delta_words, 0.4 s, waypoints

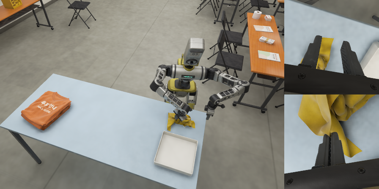R 303 1340 1006, -18 93 31, 58 36 -74, 1. L 545 1262 963, 0 100 0, -27 0 -96, 35. Base. Camera 1430, 1 72 69, 100 -1 0

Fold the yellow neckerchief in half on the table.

R left 6 up 10 away 3 tipnear 8 cw 15 tipright 1 open 2 L left 24 down 32 cw 1 B500500500
